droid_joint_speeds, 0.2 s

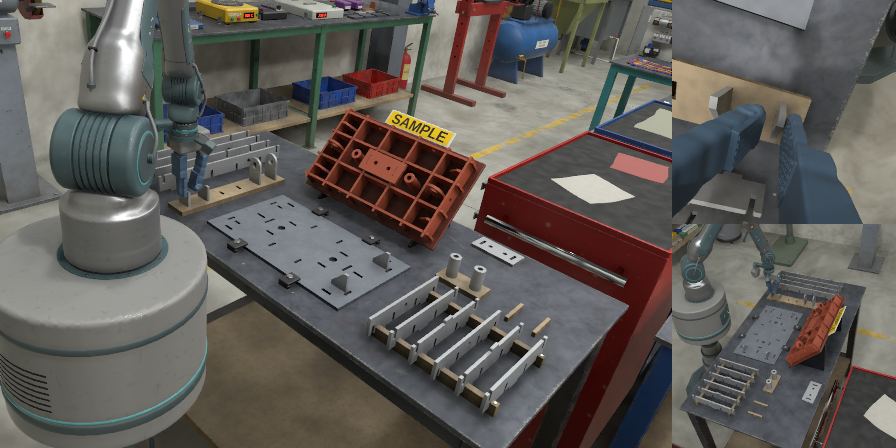R joints -26 33 127 0 20 -50, 412 183 50, 0 0 -100, -97 26 0, 18. Torso joints 255. Base. Camera -545 -656 692, 80 36 -49, 47 -88 12

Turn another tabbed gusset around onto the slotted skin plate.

[0.01, 0.20, -0.02, 0.00, -0.18, -0.01, 0.80, 0.000, 0.000, 0.000, 0.00]
